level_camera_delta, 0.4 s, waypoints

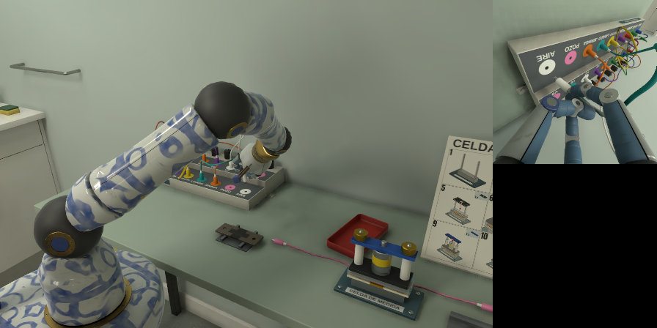R -30 514 1092, -35 63 69, -28 -77 57, 8, tips 0 22 118, 7 -3 142, -7 -3 142. Base. Camera 626, -2 41 91, 100 5 0

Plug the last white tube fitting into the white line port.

R500502500500500500501t500500500i486499492m514499492 B500500500
